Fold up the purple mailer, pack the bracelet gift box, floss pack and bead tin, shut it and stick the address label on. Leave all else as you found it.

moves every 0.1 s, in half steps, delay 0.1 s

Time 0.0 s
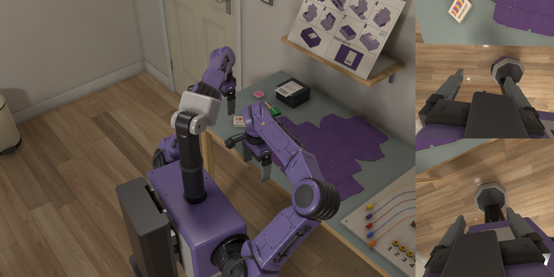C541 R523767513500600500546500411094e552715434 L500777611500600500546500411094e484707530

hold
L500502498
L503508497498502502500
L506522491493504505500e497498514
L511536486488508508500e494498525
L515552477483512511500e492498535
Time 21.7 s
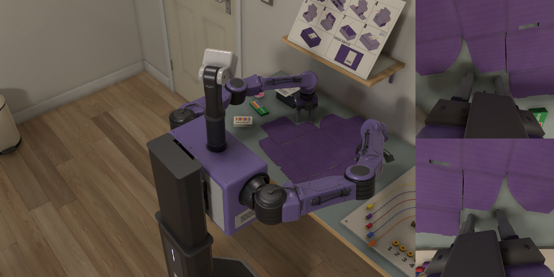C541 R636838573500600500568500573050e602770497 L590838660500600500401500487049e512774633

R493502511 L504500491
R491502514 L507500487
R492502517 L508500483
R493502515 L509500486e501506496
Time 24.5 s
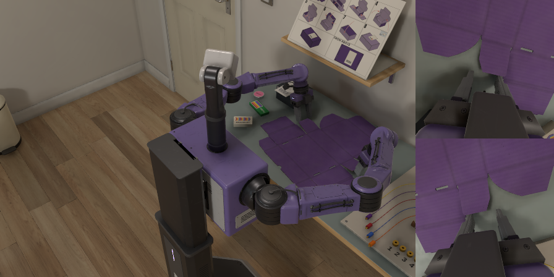C541 R634835574486596526591502542050e604771485 L590834659515596474414499449049e506775638

R476454542515496505500e500494502 L521450460498494471500e431492544
R471460555510494502500e498494528 L526456448503498476500
R468470562504492499500e495496542 L529466441505504485500
R467488564500494498500 L535486436
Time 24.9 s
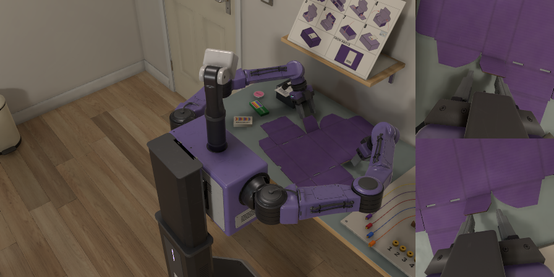C541 R630826581481591536590501544050e604770486 L594826652531591471416511447049e496773645

R470506563497496497500 L535504436504502501500
R471520557493500494500 L531520441504504511500
R474530552488500491500 L528532447506506520500
R478538542480500487500 L524544456510508529500
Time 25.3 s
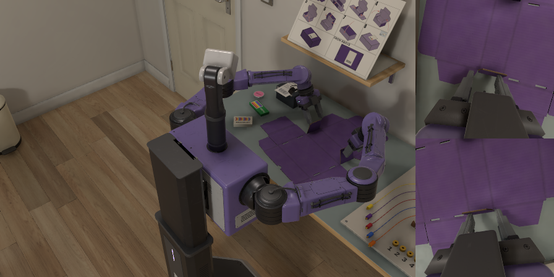C541 R625826592482592534589501547050e602770496 L600825641530591473415513449050e500772642

R484546533472500486500 L520552466517506534500
R489552520467500482500 L513556478526504532500
R495550511469500483500 L507552489530502523500
R497534503478502487500 L501536496524500513500
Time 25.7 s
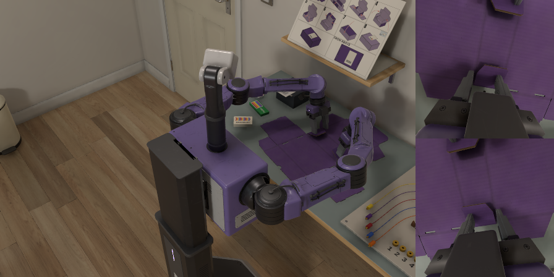C541 R621834599489598519588501547050e598770511 L603834634511598481411501453050e515773629

hold
R500516502497500497500
hold
hold
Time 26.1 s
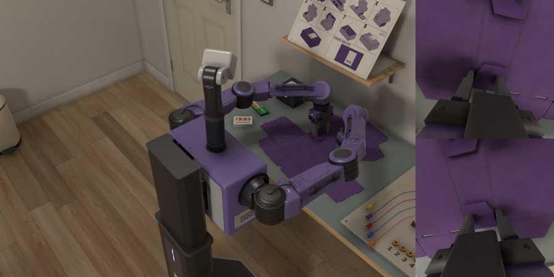C541 R621836599495599510589500546050e594770517 L604836634505599491411500453049e519773625

R500512500 L500510502500500498500
R504482493e509494488 L496480509504500493500
R510448484e511476476 L492444519507500487500e458468552
R517414471497500497500e513458470 L485408531514498485500e445450555
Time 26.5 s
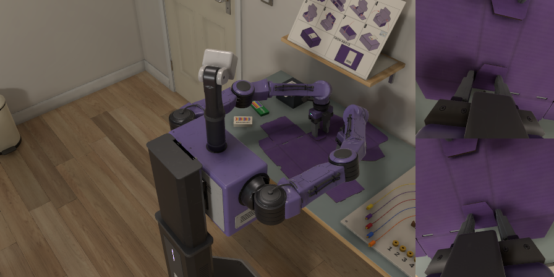C541 R621836599495599509589501546050e595770516 L603836634506599491411501454050e517772627

R513400458493500494500e512448466 L472396535518498485500e442444551
R494418435491500494500 L442416530515498495500e431448552
R470446415491500496500 L411448523509500504500
R443476395492500498500 L382480515501500515500
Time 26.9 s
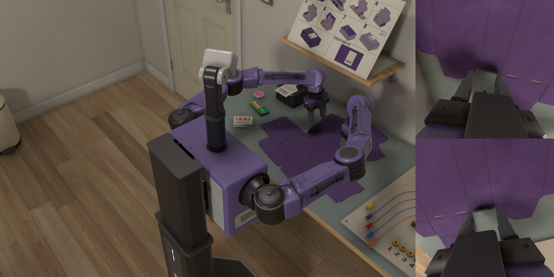C541 R623821592498600506589499546050e597762509 L598820639515599501413513453050e507763637

R423492385492502498500e523466380 L364498505498498518500
R411506382494508499500e514474382 L354512494496494520500
R407518385494514501500e506484391 L353522488496486518500
R401532392496522501500e500494406 L357534481495478513500
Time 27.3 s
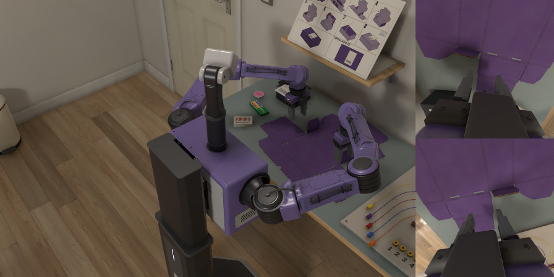C541 R611818572501600502589498545050e602754488 L575818641506600502412506452050e488758647

R398542397495530503500e497498413 L360544475496468507500
R397548403497536503500e495504423 L361552469497464505500
R400554408498538502500e493504431 L368556469497462503500
R416564426500532502500e495518456 L393566472497470503500
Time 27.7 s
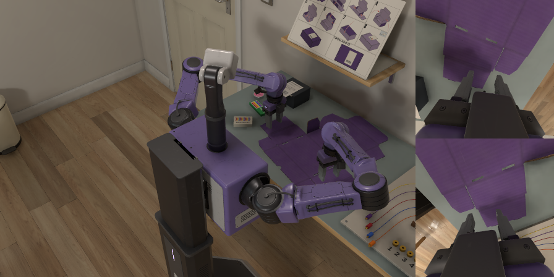C541 R593825554501600501596499529050e601754471 L550825637502600501422502438050e467759652

R438570449500522502500 L425572477498478502500
R463560473 L460562485
R483540492 L486542491
R490520510 L501518486
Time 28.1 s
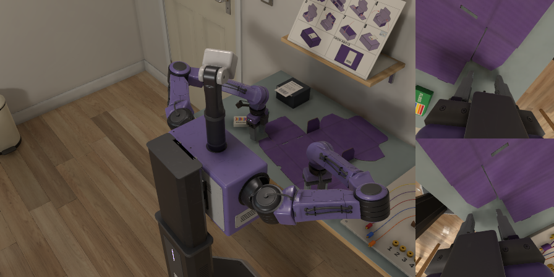C541 R581836543501600500599499513050e601757465 L534836633501600500432501426050e454764653

R488508518 L509506479500500502500
R487502522 L511504476
R489502520 L513502480
R495502515 L509502486
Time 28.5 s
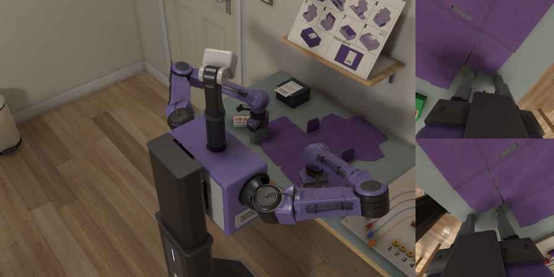C541 R579838545500600500599500514050e602757469 L535838630500600500432500426049e457764653

hold
hold
hold
R498498508 L506498493
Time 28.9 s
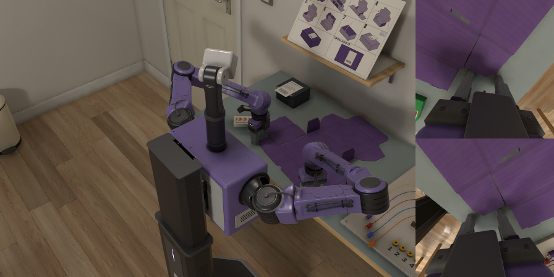C541 R578838546500600499599500513051e602756471 L536838629499600501433500426050e458763653

R500492508 L506494493
R501486506498498500500 L506488493502502500500e504500501
R497480505495498497500 L504482493506502501500
R494476507493498494500e499486524 L502476490509502504500
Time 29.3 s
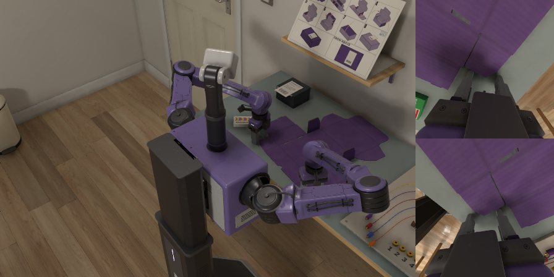C541 R579837547501600497599499512051e602755471 L536837629499600502433501425050e459763653

R494474509491498494500 L504474491509502504500
R496474509493498496500 L505474489507502504500
R496478509496496499500 L504480491503504503500
R502492498505486503500 L500494502494514499500
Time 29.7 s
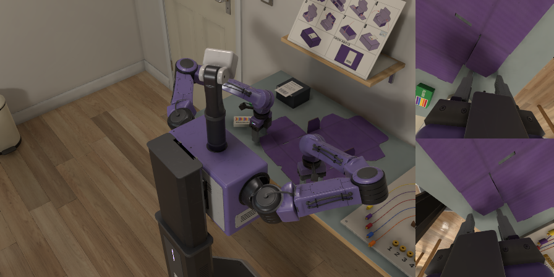C541 R578833547505599491599496512051e601752476 L536833628496599509434504425050e462760653

R509510486512474509500 L493510513485526495500
R513526480514464511500 L491526521483536494500
R512534482512458509500 L493532521485542495500
R508528490513456507500 L497528514487544493500
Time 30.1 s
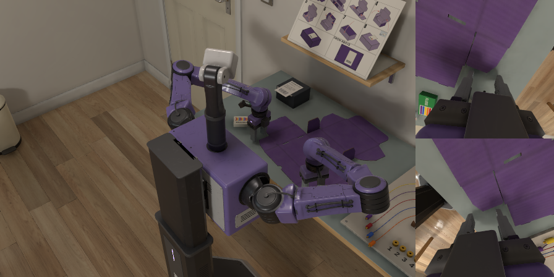C541 R580835545501600497596500528050e602755470 L535835630499600502422501437050e458763653

R507518495515458505500e498540454 L500518508486542491500
R504506501523470509500 L502506500480530487500
R499498504530484513500 L503498497473516484500
R496488507533494516500 L506488493469506481500
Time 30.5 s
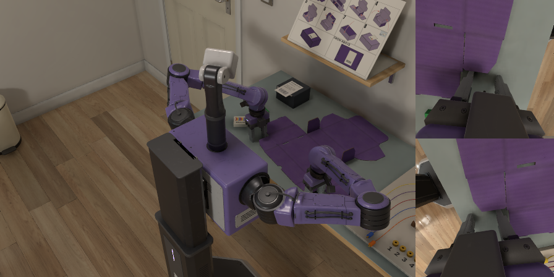C541 R581838544495600508587500550050e601762462 L535838632505600491410500457049e453766653

R496478509533498516500 L506480491467502480500
R493468515531500515500 L508468483469500483500
R489462522528500514500 L511460478472500486500
R482456533520502513500 L516456467479500491500
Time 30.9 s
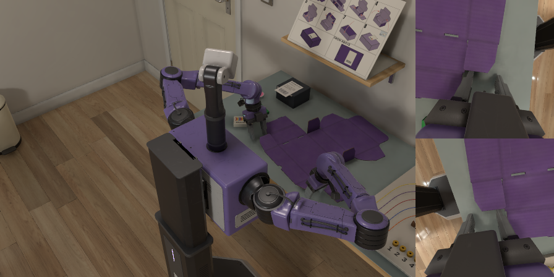C541 R580833546486595529586498550050e597766449 L536834630516595472410502457050e446768652

R476454542512502511500 L522454458485498495500e508500502
R470460553505506507500 L528460447490494498500
R466470560501508504500 L530470437496492501500
R465488564e525484573 L533488434499494504500
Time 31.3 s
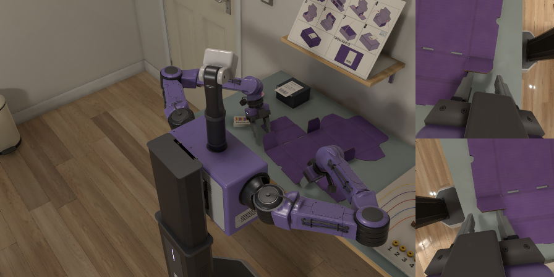C541 R576826554481592536588499548050e598765450 L540826622519591464411501455050e446768652

R468504562496502499500e525490583 L533504436503498505500
R469518557493500496500 L531520441507500504500
R472530551489500493500 L526530448513500505500
R478540542482500490500 L521540460521500509500
